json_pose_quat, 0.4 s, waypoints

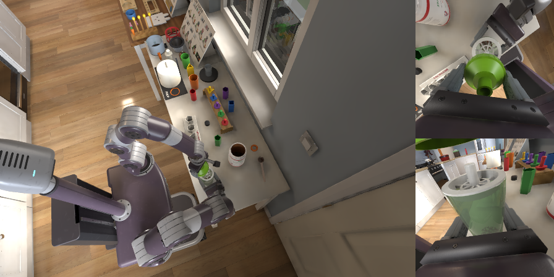R 344 83 65, -19 96 -22, 98 19 -1, 70. L 325 92 193, 0 0 -100, -74 -67 0, 83. Base. Camera 307 -255 1228, 9 42 -90, 95 -30 -5
{"right": {"position": [0.344, 0.083, 0.065], "rotation": [0.486, -0.497, -0.600, -0.395], "gripper": 0.070}, "left": {"position": [0.325, 0.092, 0.193], "rotation": [0.002, 0.914, -0.405, 0.000], "gripper": 0.083}, "base": [0.000, 0.000, 0.000]}

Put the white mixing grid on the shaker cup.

{"right": {"position": [0.344, 0.083, 0.066], "rotation": [0.487, -0.498, -0.600, -0.394], "gripper": 0.061}, "left": {"position": [0.330, 0.087, 0.189], "gripper": 0.073}}
